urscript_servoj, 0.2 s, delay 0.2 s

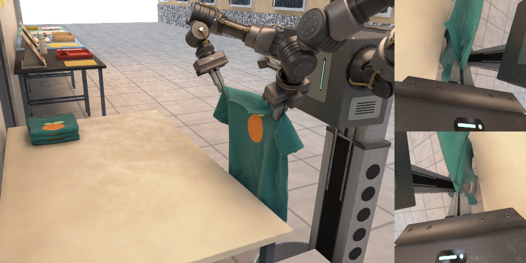R joints 111 45 -92 126 -60 39 -86, 373 -148 276, -30 47 -83, 95 11 -28, 2. L joints -29 141 28 138 -14 31 108, 335 174 280, -18 -52 -83, -96 -11 28, 4. Torso joints 709. Base. Camera 838 973 583, -30 -88 -36, -95 31 1
servoj([1.9323, 0.7869, -1.6103, 2.1978, -1.0440, 0.6720, -1.5052]) # right
rq_move(250) # right
servoj([-0.5073, 2.4616, 0.4972, 2.4150, -0.2467, 0.5411, 1.8780]) # left
rq_move(245) # left
set_torso([0.709])
set_base([0.000, 0.000, 0.0000])

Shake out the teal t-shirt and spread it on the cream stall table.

servoj([1.8844, 0.7614, -1.6550, 2.1136, -1.0429, 0.6002, -1.6176]) # right
rq_move(255) # right
servoj([-0.6663, 2.4029, 0.6089, 2.3490, -0.3693, 0.4691, 1.7868]) # left
rq_move(255) # left
